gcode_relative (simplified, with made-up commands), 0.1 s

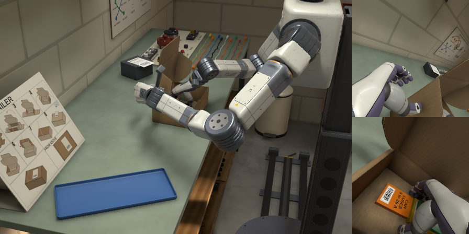R 503 -67 856, 1 1 -100, 100 -10 1, 76, tips 14 0 124, 21 91 126, 4 91 125, -12 93 122, -28 94 107. L 583 56 998, -10 -93 -35, -99 11 -1, 54, tips 15 -11 125, 21 -80 125, 4 -81 125, -13 -81 122, -27 -83 109. Base. Camera 100 1541 1704, 22 -85 -47, -97 -26 1

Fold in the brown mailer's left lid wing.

T1 G91 G1 X0.0 Y0.0 Z0.0 A0.0 B0.0 C0.0 S73.8
T2 G91 G1 X-1.1 Y-8.5 Z3.4 A0.1 B0.1 C-5.7 S57.6
